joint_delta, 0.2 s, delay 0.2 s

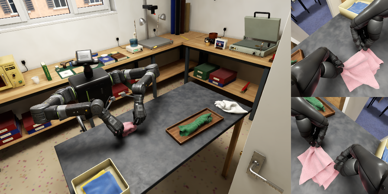R joints 118 32 -99 96 95 -61 55, 534 -34 77, -27 21 -94, 94 29 -20, 0, tips 19 40 124, 23 56 127, 4 52 125, -13 47 122, -27 49 110. L joints 116 38 -96 98 95 -63 50, 534 75 76, -27 -21 -94, -93 30 20, 0, tips 12 -43 124, 21 -53 126, 2 -53 127, -12 -47 122, -28 -49 109. Torso joints 179. Base. Camera 1303 -333 823, -70 47 -54, 59 80 -8

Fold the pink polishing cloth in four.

R455447508379557471426500t501533483i496477490m500491495l500500500 L462462503388558471421500t504484494i499513495m502509496r500500500l500500500 B500500500
